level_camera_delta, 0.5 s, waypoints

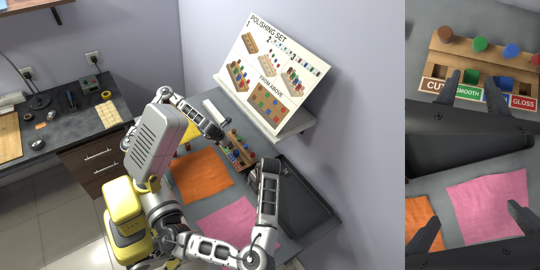R 217 913 432, 0 100 0, 48 0 -88, 110. L 131 1031 781, 48 83 27, 48 0 -87, 40. Base. Camera 1881, 0 78 63, 100 1 0

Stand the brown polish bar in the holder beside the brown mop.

R500500500 L490484495500500500500 B500500500
